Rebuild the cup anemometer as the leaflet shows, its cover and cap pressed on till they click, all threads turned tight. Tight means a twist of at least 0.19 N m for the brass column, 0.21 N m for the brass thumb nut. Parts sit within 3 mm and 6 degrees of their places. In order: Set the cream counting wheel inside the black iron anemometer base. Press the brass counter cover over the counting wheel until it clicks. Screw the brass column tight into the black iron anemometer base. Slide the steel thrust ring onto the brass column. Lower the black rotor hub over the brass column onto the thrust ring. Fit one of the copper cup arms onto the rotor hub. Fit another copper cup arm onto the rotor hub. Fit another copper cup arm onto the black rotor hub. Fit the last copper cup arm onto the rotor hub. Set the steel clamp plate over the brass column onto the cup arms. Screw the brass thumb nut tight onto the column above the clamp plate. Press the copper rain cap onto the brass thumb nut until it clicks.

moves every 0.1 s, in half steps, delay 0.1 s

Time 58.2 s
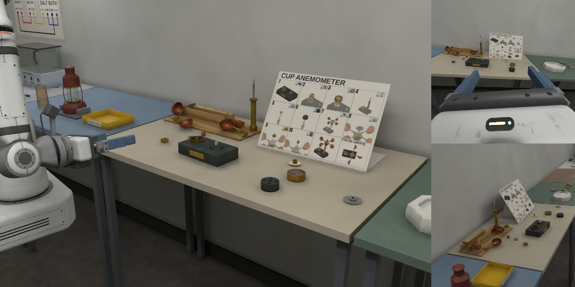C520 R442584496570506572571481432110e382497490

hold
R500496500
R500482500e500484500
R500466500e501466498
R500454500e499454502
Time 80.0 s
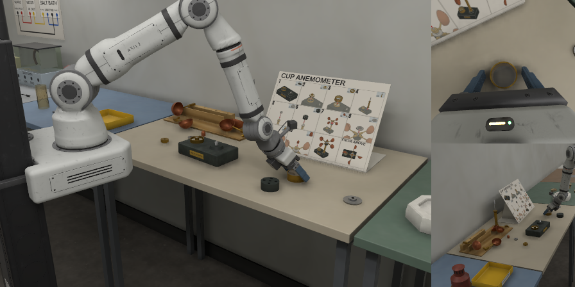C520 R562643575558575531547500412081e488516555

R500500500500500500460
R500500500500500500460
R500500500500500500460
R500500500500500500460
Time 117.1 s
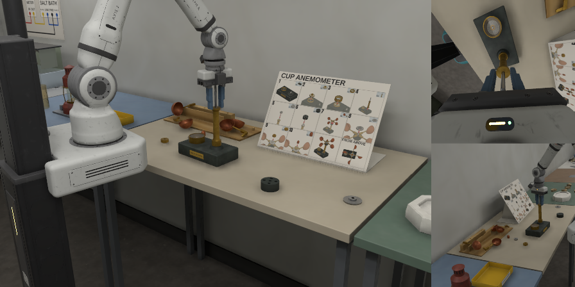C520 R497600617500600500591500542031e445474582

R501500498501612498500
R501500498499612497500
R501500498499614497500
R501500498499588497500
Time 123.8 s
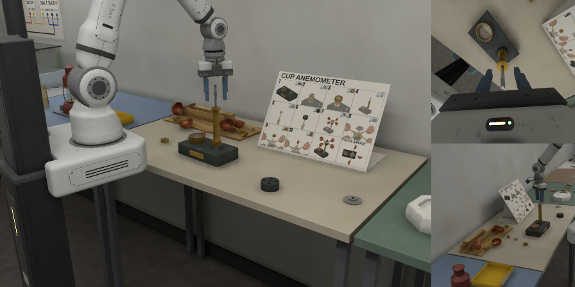C520 R497592616501600499598499520048e439472579

R515490491475420487500
R519496493472410487500
R522498495470408488500
R524498499469410490500
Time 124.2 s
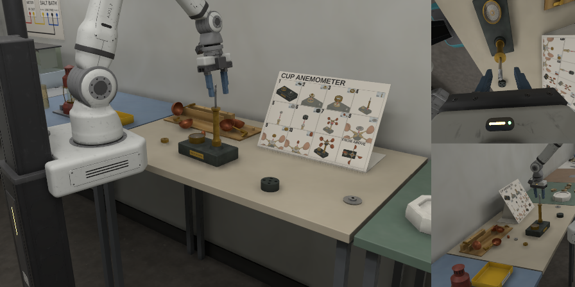C520 R500588615514598487574499567048e436471579

R523500505465410492500
R521504511464410494500
R519506519461410494500
R515510526460412496500
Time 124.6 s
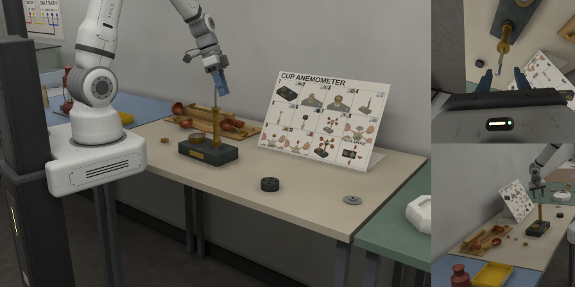C520 R506589616535591478508521598048e436472584

R506514535459412498500
R497520538458412499500
R488524542458412499500
R478530545458414499500
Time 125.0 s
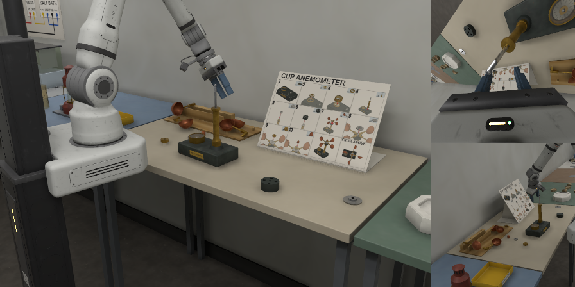C520 R507592623551584479450548571048e437474590

R472534548457414501500
R468536551457414501500
R465536551458414499500
R465538551456414498500
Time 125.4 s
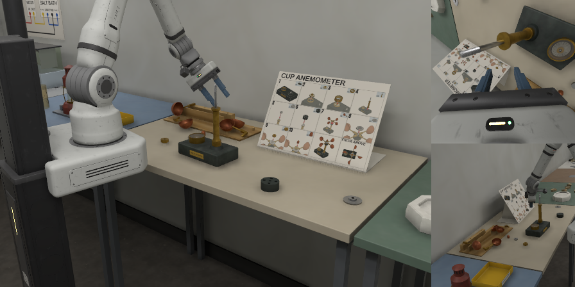C520 R501600634561578490422562509048e436477598

R462540552456414498500
R461540554456414498500
R459540554457412497500
R457540553458412495500
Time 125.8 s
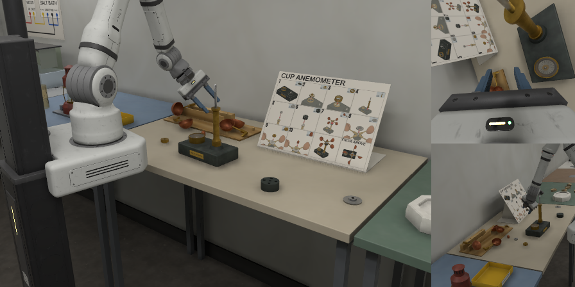C520 R494607644565576503435557450048e436480605

R456542555459412493500
R455542557460412492500
R452544557461412490500
R452544557463412488500
